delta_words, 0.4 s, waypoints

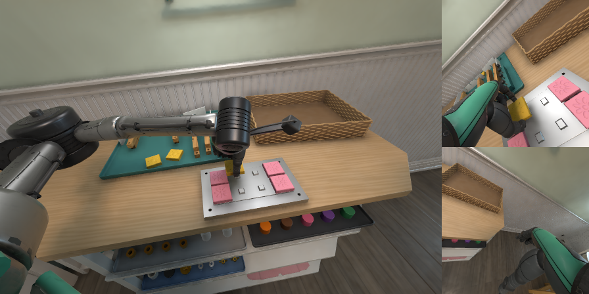R 469 97 106, 0 100 0, 38 0 92, 96, tips 15 -12 123, 21 106 124, 4 106 125, -13 107 122, -28 104 102. L 12 320 316, -1 100 2, 10 2 -99, 28, tips 15 -18 124, 15 -75 125, 6 -45 63, -10 -43 56, -22 -42 51. Base. Head 23 29. Camera 389, -5 63 78, 100 7 0

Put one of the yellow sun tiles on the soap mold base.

R left 2 up 1 tipaway 0 L right 8 down 11 near 2 ccw 2 close 15t501482497i502519496m500500500r500501500l500500500 B500500500 E499500
